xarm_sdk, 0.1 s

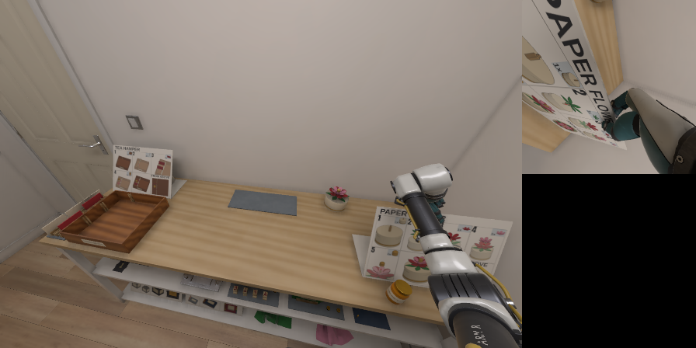R 377 -715 259, -56 -50 -66, 83 -36 -42, 0, tips 16 41 124, 26 53 126, 6 54 124, -10 43 56, -22 42 51. Base. Camera 80 -24 746, 81 -14 -57, -18 -98 0
arm.set_servo_cartesian([377.3, -715.4, 259.4, -147.5, 38.4, 87.8])
arm.set_gripper_position(0)
arm.move_thumb(15.5, 41.3, 123.5)
arm.move_index(25.8, 53.2, 125.9)
arm.move_middle(5.8, 54.2, 123.6)
arm.move_ring(-10.1, 43.2, 55.8)
arm.move_little(-21.7, 41.6, 51.4)
base.move(0.0, 0.0, 0.0)

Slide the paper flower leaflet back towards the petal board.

arm.set_servo_cartesian([393.5, -674.8, 260.6, -147.4, 38.3, 87.8])
arm.move_thumb(14.5, 65.5, 111.5)
arm.move_index(21.1, 40.1, 120.3)
arm.move_middle(5.2, 46.7, 120.3)
arm.move_ring(-10.2, 43.5, 55.6)
arm.move_little(-21.0, 40.7, 52.2)
base.move(-0.2, 0.0, 0.0)
